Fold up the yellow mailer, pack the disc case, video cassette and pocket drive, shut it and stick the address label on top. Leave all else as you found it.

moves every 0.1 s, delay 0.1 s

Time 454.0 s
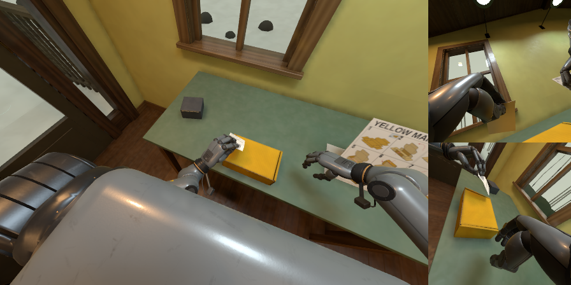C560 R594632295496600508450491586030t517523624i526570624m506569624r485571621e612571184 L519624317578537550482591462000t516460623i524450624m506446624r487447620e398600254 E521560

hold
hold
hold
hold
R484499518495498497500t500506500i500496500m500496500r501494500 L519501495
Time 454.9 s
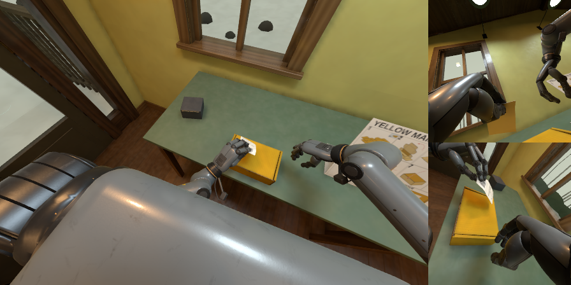C560 R583631308504600494447508584020t517529624i525566624m506565624r486565621e615581205 L533625313578537550482591462000t516461623i524450624m506445624r487447620e410608251 E521560

R454504540490499493500t500504500i500496500m500495500r501494500e483518573 L525529496t502487496m500504499
R459511528495502496500t500505500i500496500m500495500r500495500 L511534496i499510496
R466517517499504499500t500505500i500496500m500495500r501494500 L501531495t502489496i499509496
R474516510501504500500t500505500i500496500m500495500r501494500 L498525494t502491497i499507497m500502499
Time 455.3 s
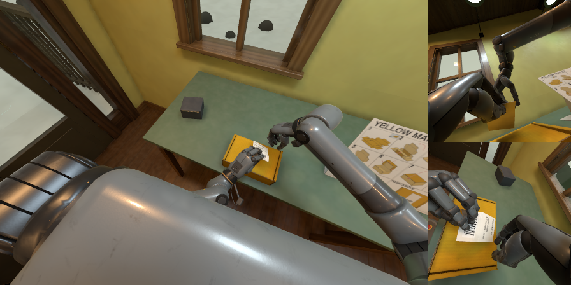C560 R565634324514596478447526581010t517534624i525561624m506560624r486558621e609591235 L546635310578536551482591462000t516461623i524450625m506446624r487448620e422614254 E521560

R482512506501503500500t500505500i500496500m500495500 L499519495
R491506503t500505500i500496500m500495500 L500510498
R497502501i500495500m500496500
Ri500495500
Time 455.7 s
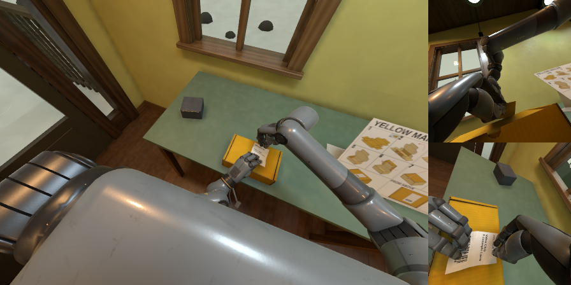C560 R556639328514596477451526583000t517540624i524557625m506553625r487552621e604594241 L545644309578536550482591462000t516461623i524450625m506446624r487448620e423615257 E521560

Rt500503499i500499500 L499500499
R500500499t501509497i500496498m500497499
R500503500 L501500498500497500500
R500507500t500505498i500498499m500499499 L502500497500495500500
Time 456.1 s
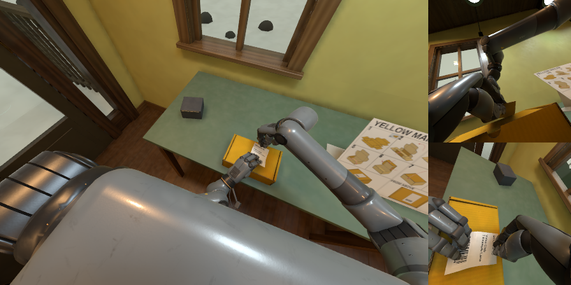C560 R556639328513597478451526583000t517542624i524554625m506551625r487552621e604595241 L545644308578537550482591462000t516461623i524450625m506446624r487448620e423615257 E521560

R500508499t500504499m500499499 L502500496500495500500
R500508499 L502500495500495500500
R500508500 L502499495500495500500e507501492
R500508500 L502500496500495500500e506501493
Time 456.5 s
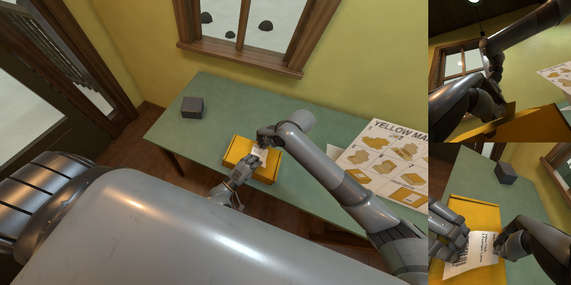C560 R556643328513597478451526583000t517543624i524554624m506551624r487552621e603595240 L545644307574537556485591461000t516461623i524450625m506446624r487448620e426616252 E521560

L501500497
L500500499
R500500500
hold
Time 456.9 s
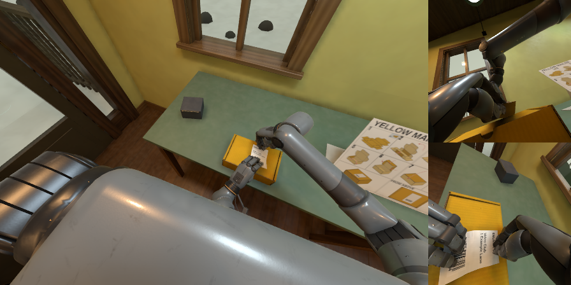C560 R556645328513597478451526583000t517543624i524554624m506551624r487552621e603596240 L546644306572537559487591460000t516461623i524450625m506446624r487448620e427616250 E521560

hold
R500503500
R500506500
R500507500
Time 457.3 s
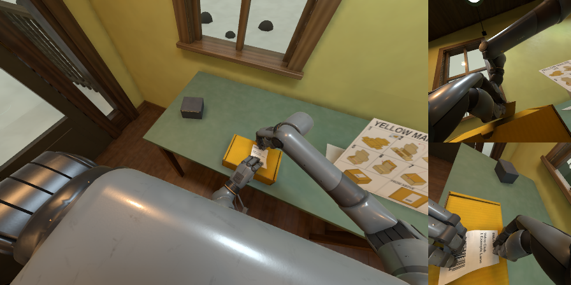C560 R556645328513597478451526583000t517543624i524554624m506551624r487552621e603596239 L546644306572537559487591460000t516461623i524450625m506446624r487448620e427616250 E521560

R500507500500501500500
R500508499 Lt502490497i499509497
R501509499 Lt502491497i499508497
R501509498t501505498i500501501m500499500 Lt502489496i499509496m500502499
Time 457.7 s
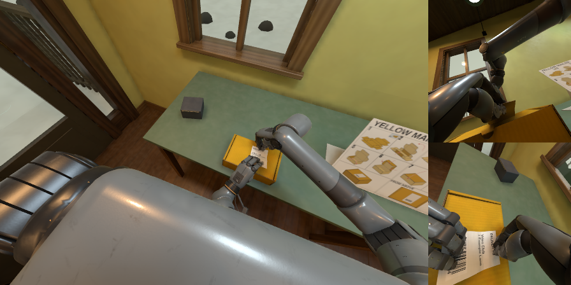C560 R556647328513597478451525584000t516542624i524551623m506551624r487552621e603597240 L546644306572536559487591460000t517461623i524449625m506447624r487448620e427616250 E521560

Rt501505498i500502501 Li499508497
Rt501505498i500503501 Lt502486495
Lt502484495i499507497r500501500
Rt501505498 Lt502488496i500506497
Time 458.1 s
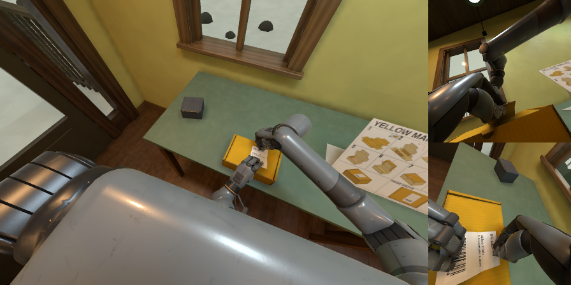C560 R556647328513597479451525584000t516540624i524550623m506550624r487552621e602597240 L546644306572536559487591460000t516463623i524451624m506448623r487448620e427616250 E521560

R502510498 Lt501496499i500502499r500500499
R502512498 Lt500501500i500499500m500499500r500499500
R502512497i500504502 Lt500501500i500498501m500498500r500498500
R502513497t500505498i500505502 Lt500502499i500497501m500497500r500497501
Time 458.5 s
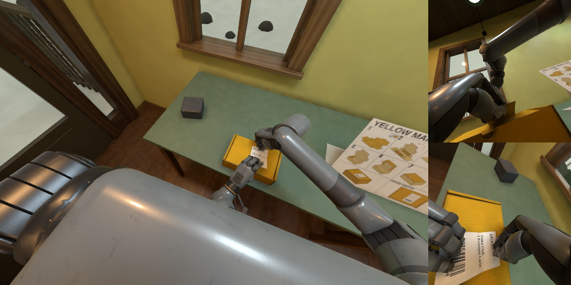C560 R556648329513597479451525584000t516540624i524549622m506549623r487552621e602597240 L546644306572536559487591460000t516464624i524451624m506448623r487448620e428616251 E521560

Lt500502499i500496501m500497500r500496500
R503513496i501506502 Lt500505500i501492501m500494501r499493500
R503514496t501509498i500504502m500501501 Lt501507500i501487501m500493501r499492500
Rt502516495i500500501m500499500 Lt501507500i501486501m500494501
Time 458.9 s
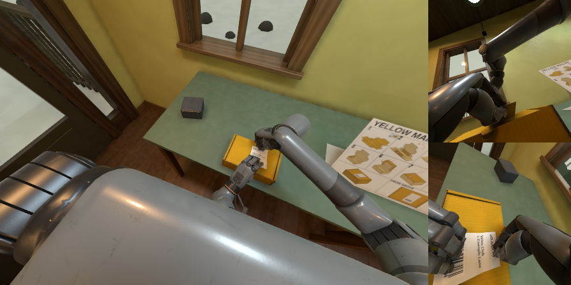C560 R556648329513597479451524584000t515539623i524548622m506548623r487551621e602597240 L546644306572536559487591460004t516468623i524450625m506444623r487444620e428616251 E521560

Rt502514496i500501501m500500501r500496500 Li501489500
Rt502509498i500503502m500501501r500498500 Li500496499
Rt502510497r500501500 Lt501500500
Rt502511496i500502501
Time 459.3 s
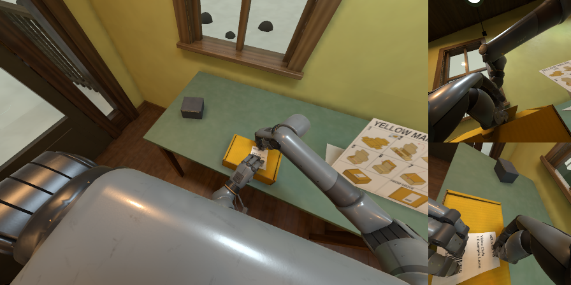C560 R556648329513597479451525584000t515540624i524548622m506548623r487549621e602597240 L546644306572536559487591460021t516475623i525436626m506438624r486438620e428616251 E521560

Rt502513496m500501500 Lt501498500
Rt503514496i500501501
Rt503515495i500500501 Lt502498500
Rt503516495i500499500m500499500 Lt501498500
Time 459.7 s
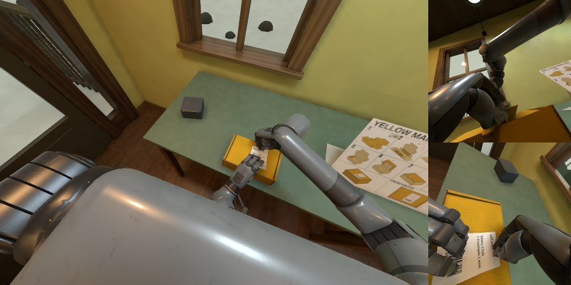C560 R556648329513597479451525584000t515540624i524548622m506548623r487551621e602597240 L546644306572536559487591460020t516474624i525437625m506438624r486437620e428616251 E521560

Rt503517494i500499500 Lt501498500
Rt503518494i500498500
Rt503520493i500498499m500498499r500496500 Lt501498500
Ri500497499
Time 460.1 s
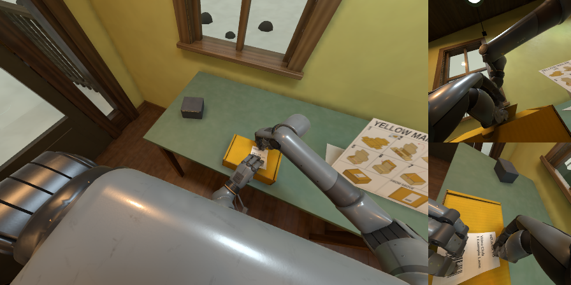C560 R556648329513597479451525584000t515540624i524548622m506548623r487552621e602597240 L546644306572536559487591460018t517472624i525437625m506438624r486437620e428616251 E521560

Rt504521492m500497499
Rt504522492i500496499
Rt504522491i500496498 L502501502
hold
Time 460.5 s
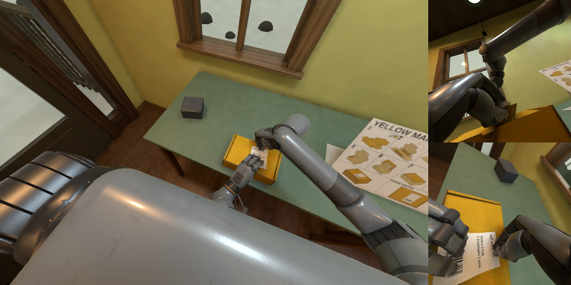C560 R556648329513597479451525584000t515541624i524548622m506549623r487548621e602597240 L546644306572536559487591460017t517471624i525437625m506438624r486437620e428616251 E521560

L502501502t500501500
hold
hold
L500501499
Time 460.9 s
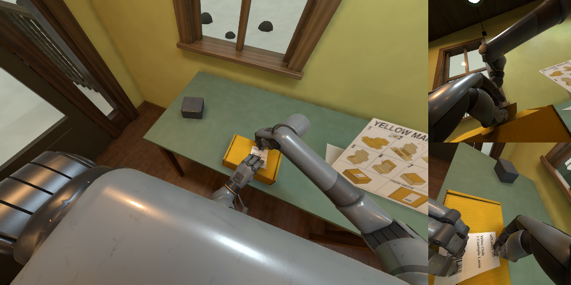C560 R556648329513597479451525584000t515541624i524548622m506549623r487548621e602597240 L546644306572536559487591460017t517471624i525437625m506438624r486437620e428616251 E521560

L499501496
L498500495
L497500494t500499500
L497500492t500498500
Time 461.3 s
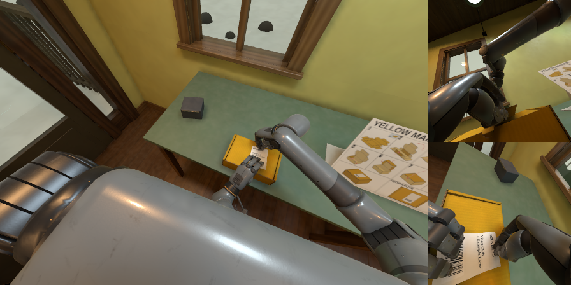C560 R556648329513597479451525584000t515541624i524548622m506549623r487548621e602597240 L545644304572536559487591460017t517471624i525437625m506438624r486437620e427616250 E521560

L497499491
L497499491
L496500490
L495500489
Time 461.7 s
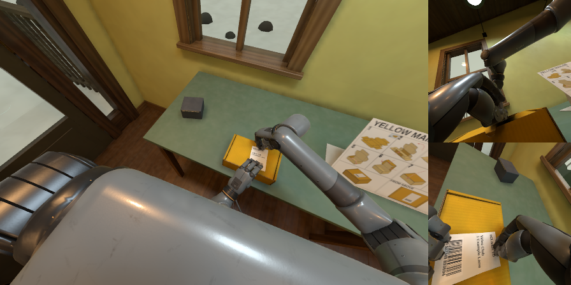C560 R556648329513597479451525584000t515541624i524548622m506549623r487548621e602597240 L544643300572536559487591460016t517470624i525437625m506438624r486437620e425615247 E521560

L494500487498501501500
L494503483493510507500
L493509480488519513500
L495519485490516510500e478490507
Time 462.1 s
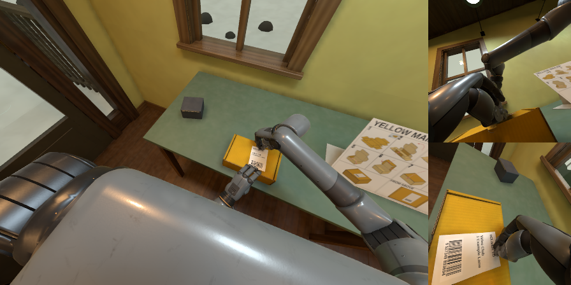C560 R556648329513597479451525584000t515541624i524549622m506549623r487548621e602597240 L541644293573542553480588457015t517470624i525437625m506438624r486437620e419612244 E521560

L498529494495508504500e494501518
L503527504498503502500
L505518509
L504509507
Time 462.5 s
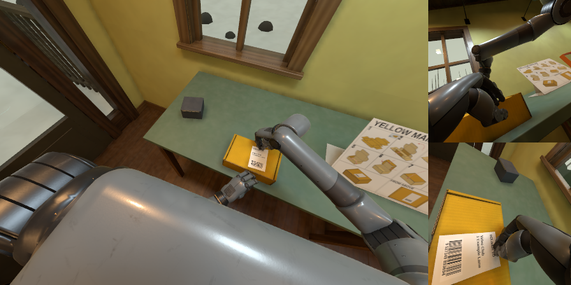C560 R556647329513597479451525584000t515541624i524549622m506549623r487548621e602597240 L539654288576554537465581453015t517470624i525437625m506438624r486437620e415610248 E521560

hold
hold
R503514497
R503508497
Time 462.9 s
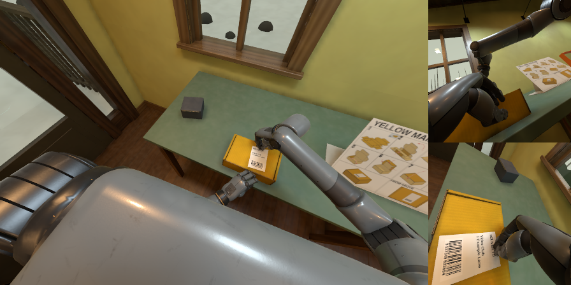C560 R556647329513597479451525584000t515541624i524549622m506549623r487548621e602597240 L540656290576554537465581453015t517470624i525437625m506438624r486437620e416611250 E521560

R503504497497502500500
R501504490498508500500
R498505483499514500500
R495505478499517501500 Lr500499501
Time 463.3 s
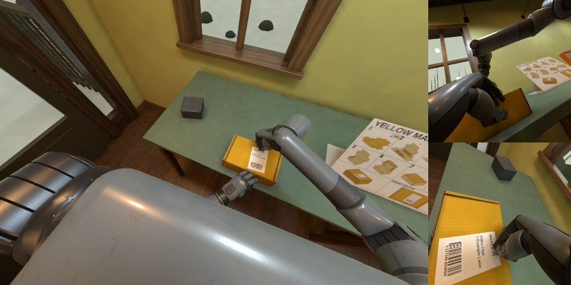C560 R556647326512597477458526587000t515543623i524551623m506551624r487548621e602597238 L540656289576554537465581453015t517470624i525437625m506438624r486439620e415611248 E521560

R492505475498517501500
R490506474498517502500i499492497 Lr499492503
R488509473497516502500m500489495 Lm500499501r499489504
R485511470495511502500t504513495i499492497m500485494 Lm500498501r499487505
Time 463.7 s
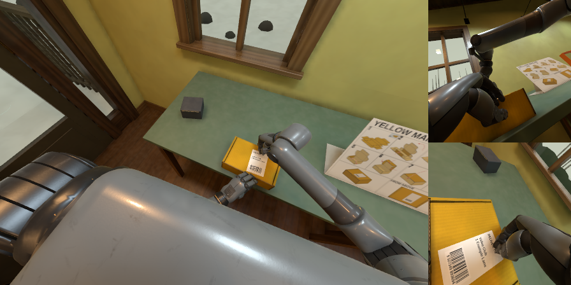C560 R555645321506597478483523596000t514547622i524553624m506563629r487548621e601601231 L539655288575554538465581453015t517470624i525437625m506439624r487446617e415611248 E521560

R483512468495506503500t503504498i500497499m500484494r500504500 Lr499485505
R492504478498505501500t503499500i500500501m500497500 Lr499488504
R494504480498504501500i500501500 Lr499490503
R494504481498504501500i500501500
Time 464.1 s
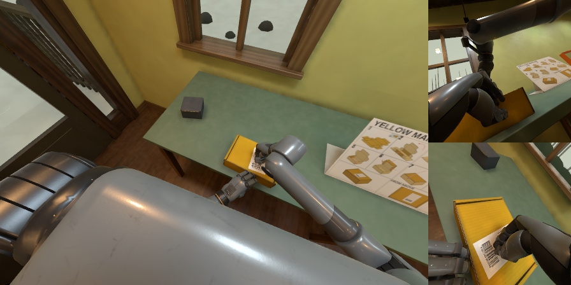C560 R550647310502597474493526596000t515543623i524553624m506552625r487551621e598604223 L540656289575554537465581453016t517470624i525437625m506437625r486436621e416611249 E521560

R494504481499504501500
R496504487499503500500 Lr499493501
Rm500499499 Lr499494501
hold
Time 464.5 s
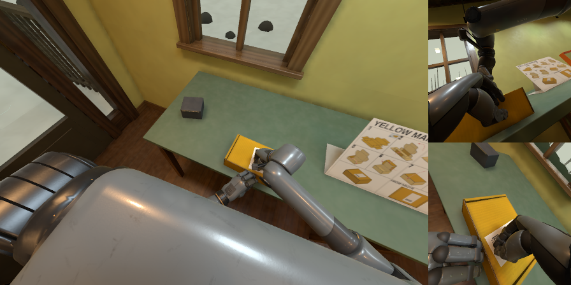C560 R548647304501597474497526597000t516543623i524553624m506552625r487551621e598605218 L540656289575554537465581453016t517470624i525437625m506437625r486435622e416611249 E521560

Lr500496501
R501503499t501502499 Lt500502500i500497500m500497500r499493501
R501500500t501492501i501510503m500509502r499509501 L499497499t500508500i501492500m500492500r499487500
R501494500t500473502i502526503m500521502r498523502 L496493496t500513500i501487500m500487500r498480499
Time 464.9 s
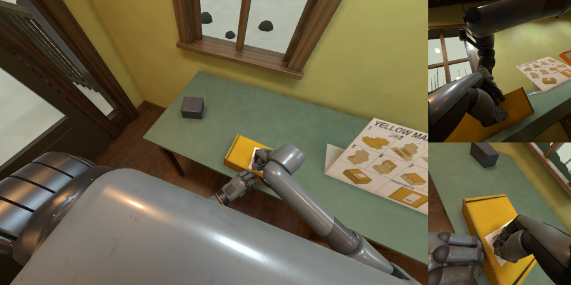C560 R548647304500596474497526596000t516543623i524553624m506552625r487552621e597605218 L540656289575554537465581453018t517471624i525436625m506436625r486434622e415611249 E521560

R500483500t501463500i503536501m500533501r497533500 L488486499t500517500i502484500m500484500r498481499
R503477500502499500500t500468499i503530499m500530498r498525499 L480480506500501501500t500518500i502483500m500482500r498478497
R515488500511495503500m500519498 L474481521500506508500t500515500i501486500m500485500r499490499
R529504498520491505500t500493499i500505499r499508499 L472484535500512515500r500497500
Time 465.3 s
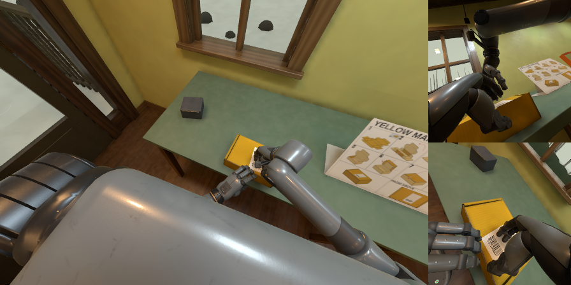C560 R549640304500597477495523597064t517507624i527589626m506586625r484584622e598604218 L533649290575557535462580453057t517490624i527416625m506416625r483408620e409607246 E521560

R535509492523490504500 L475483538501515516500r500503501
R535508487522490504500i500499500 L475484536501514516500r500503501e513499468
R534504481521490504500 L471488537500513518500e511505492
R536495471523489504500 L467488544500515521500e497506528
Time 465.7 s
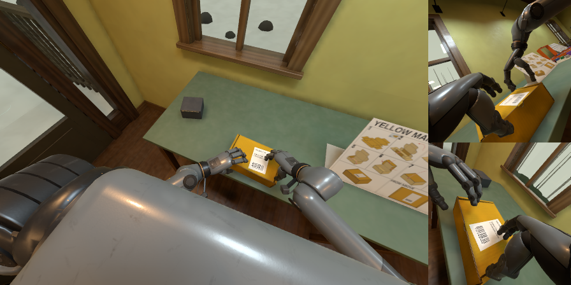C560 R563643301494599509480490597071t517503623i528591625m506590625r484590621e604591194 L521643307564574521435567465070t517496624i527411625m506410625r483409621e407603236 E521560

R537487466522488504500 L465488548500516521500e483500555
R539486467515488503500 L462490547499515519500e476490565
R543490472508489501500 L460494544499513516500e476482560
R545496480501491499500 L460497541499511512500e481480547
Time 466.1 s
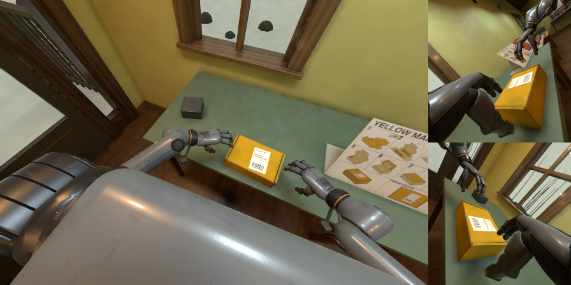C560 R580638287486593533464464586071t517503623i528590625m506590625r484590621e610563176 L505638327543590508412544483070t517497624i527411625m506410625r484410621e402602256 E521560

R543501487496492498500 L462500536499509509500
R536501491495494498500 L468501528499506507500
R526501492496496498500 L477501520500504505500
R513500495 L489501509500502502500
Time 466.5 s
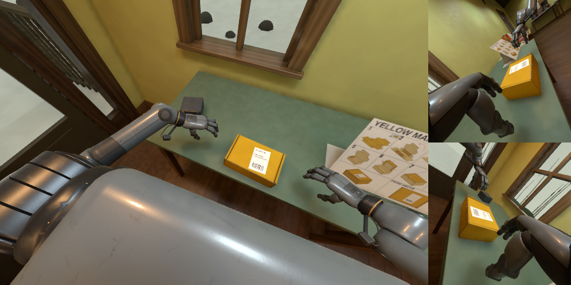C560 R597638281485595528454468583071t517503623i528590625m506590625r484590621e617540185 L488638341532595502405532494070t517497624i527411625m506410625r484410621e395595272 E521560

hold
hold
hold
hold
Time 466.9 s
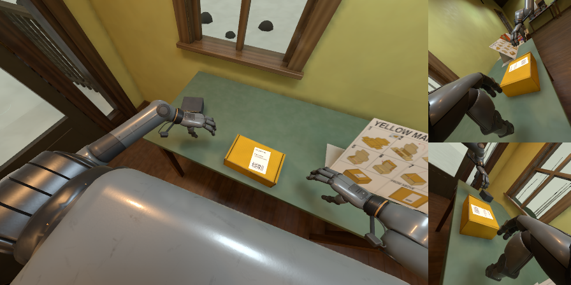C560 R599638281485595527453469583071t517503623i528590625m506590625r484590621e618537188 L487638343531595502405531495070t517497624i527411625m506410625r484410621e395594274 E521560

hold
L499500499
hold
hold
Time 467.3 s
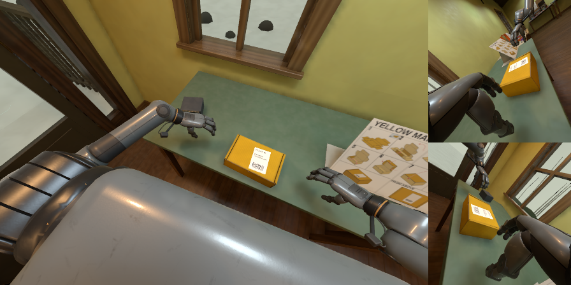C560 R599638281485595527453470583071t517503623i528590625m506590625r484590621e618537188 L487638342531595502405531495070t517497624i527411625m506410625r484410621e395594274 E521560

hold
hold
hold
hold
